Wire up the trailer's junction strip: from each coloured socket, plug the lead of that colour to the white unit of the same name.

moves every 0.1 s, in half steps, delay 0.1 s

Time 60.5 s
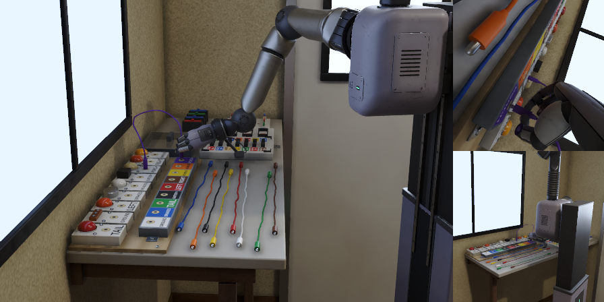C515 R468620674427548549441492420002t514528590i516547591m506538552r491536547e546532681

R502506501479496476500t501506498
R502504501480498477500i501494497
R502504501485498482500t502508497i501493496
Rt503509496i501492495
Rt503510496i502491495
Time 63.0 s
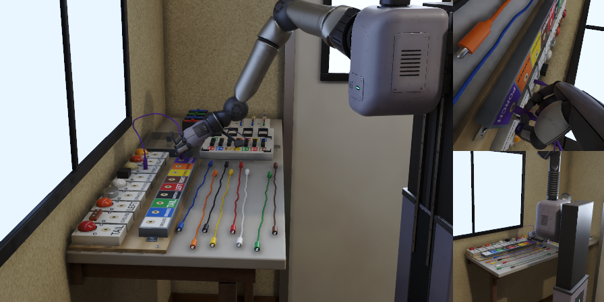C515 R469622674439566545441500419001t514529590i516548593m506536556r492535550e544526680

R499500497
hold
hold
hold
hold
R501500498t501505498i500495497
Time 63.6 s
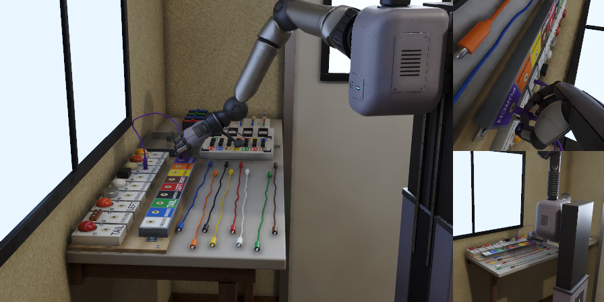C515 R469622674439566545441500419001t514529590i516548593m506536556r492534550e544527680

Ri501494497m500501499r500501499
Rm500501498
R501500498t501506498r500501498
Ri501493496m500500498
Rt502508497i501492495r500501498
Rt502509496i501491494m500500499
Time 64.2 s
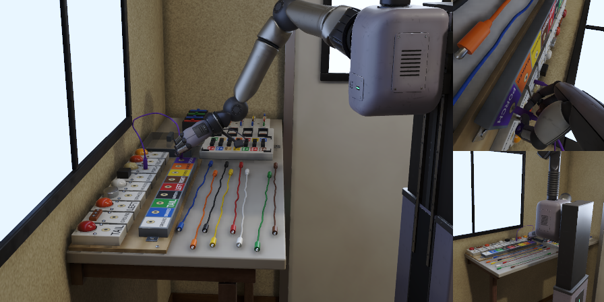C515 R469622674439566545441500419001t513529590i516548593m506537554r492536548e544527680

Rt502510496i501490494
Rt503513493i502487491
R501504498500500506500t504520488i504481486
R503506499496500511500t505524484i506478481e512522508
R504510499494500513500t505525483i506477480
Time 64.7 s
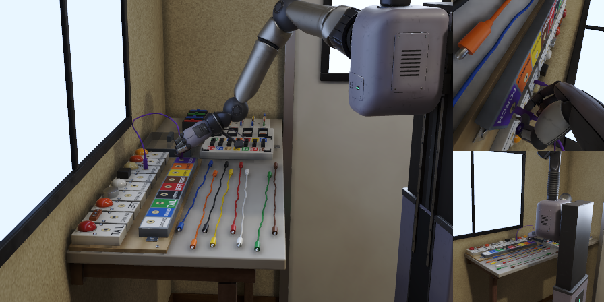C515 R468622674438565544441499419001t513529590i516548593m506537553r492536547e544527680

R506512502492500510500
R505514504492500506500
R503516503492500504500i506476479
R503516503492500504500
R504514501494500504500
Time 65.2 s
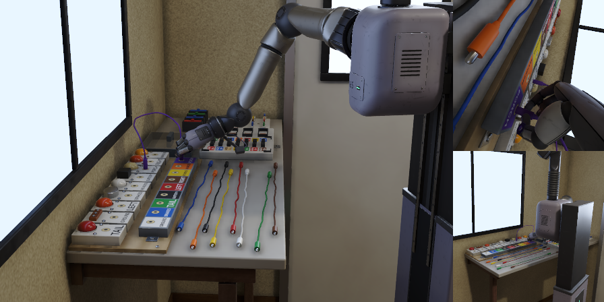C515 R469623674435563541441492420000t512530590i515548593m506537553r492536547e546531681

R504516501494500504500
R503518503494500504500
R501518503495500503500
R501518503498500499500
R499512502504502493500
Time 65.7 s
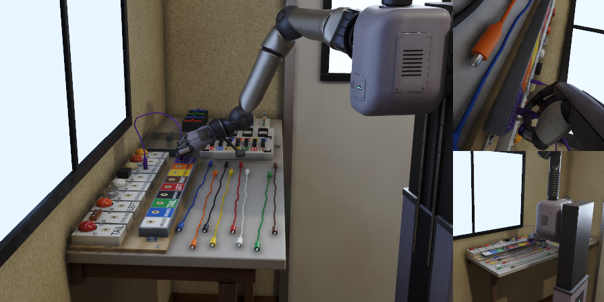C515 R469624674431562539442486420000t510531589i515549593m506537553r492536547e545533681

R500508500510502489500e506496502
R498502499513502487500
R499498497512500489500
hold
hold
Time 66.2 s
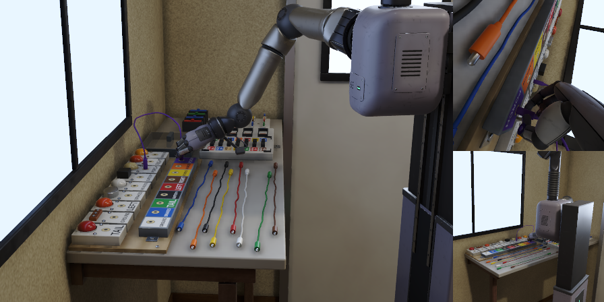C515 R469624674435563543441493420000t511530590i515548593m506537553r492536547e546532682

hold
hold
R501498498501500498500
hold
hold
hold
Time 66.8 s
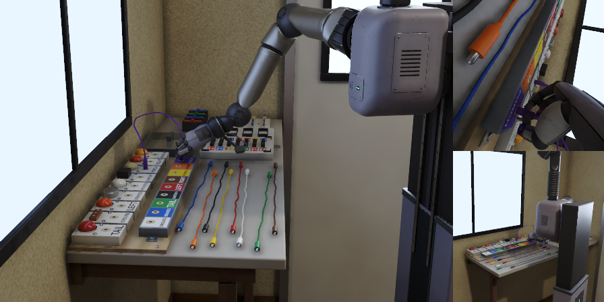C515 R469624674436563543441495420000t511530590i515548593m506537553r492536547e547531682

Rt505519488i504480485
Rt502507497i502492496
Rt500499500i500501500
R501500498t499498500i499502500
Rt499496500i499504500
Rt500495500i499504500
Rt501493501i499508499m500499504r500499504
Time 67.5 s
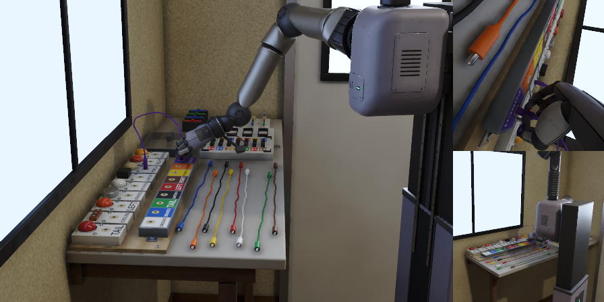C515 R469623674436564543441495420002t511529590i515550593m506537553r492536547e547531682

Rt502496500i499505498m500500505
Rt503498500i500502498m500500505r500499504
Rm500500505r500499504
Ri500499500m500500504r500499504
Rr500499504
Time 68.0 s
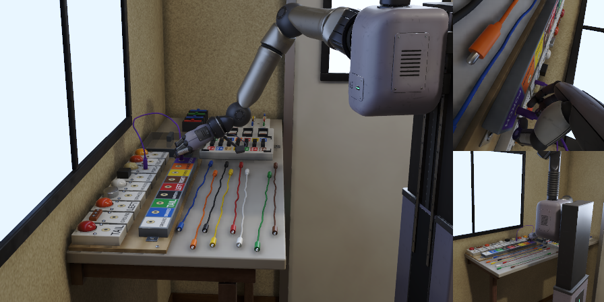C515 R469624674436564543441495420011t514523590i515556591m506537559r492535552e547531682

R503494497m500500502r500499503
R513476487
R525452477r500500502e509450499
R537420466500498500500r500500501e494400481
R546394465503496497500r500500499e484362461
